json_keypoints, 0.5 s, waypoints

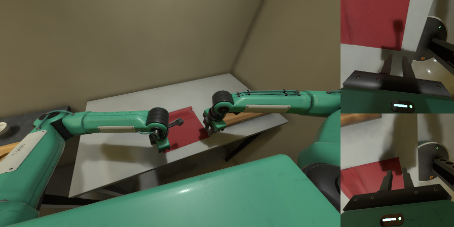R 393 -286 65, -1 0 -100, -100 -10 1, 26. L 361 -31 66, 0 -1 -100, -100 -9 0, 26. Base. Head -13 50. Camera 130 -19 584, 63 -14 -77, -22 -98 0
{"right": {"points": [393.6, -286.2, 184.5, 415.6, -283.9, 64.3, 369.6, -288.4, 64.7]}, "left": {"points": [360.7, -30.1, 185.5, 337.7, -33.0, 65.5, 383.6, -28.8, 65.5]}, "base": [0.0, 0.0, 0.000], "head": [-0.224, 0.871]}

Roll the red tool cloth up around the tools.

{"right": {"points": [405.8, -306.8, 136.1, 427.8, -303.5, 15.9, 381.9, -309.3, 16.3]}, "left": {"points": [367.0, -36.6, 136.9, 344.0, -40.2, 16.9, 389.8, -34.3, 16.9]}}
